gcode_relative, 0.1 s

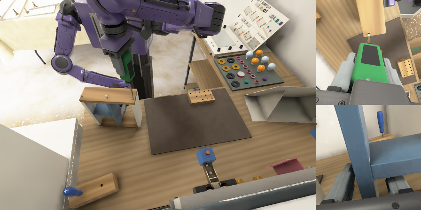R 451 89 101, 98 18 0, 18 -98 0, 50. L 438 206 451, 0 0 -100, -98 19 0, 46. Base. Camera 791 418 799, -54 -15 -83, -25 97 -2

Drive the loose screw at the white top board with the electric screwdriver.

T2 G91 G1 X0.0 Y0.0 Z0.0 A0.0 B0.0 C0.0 S35.9
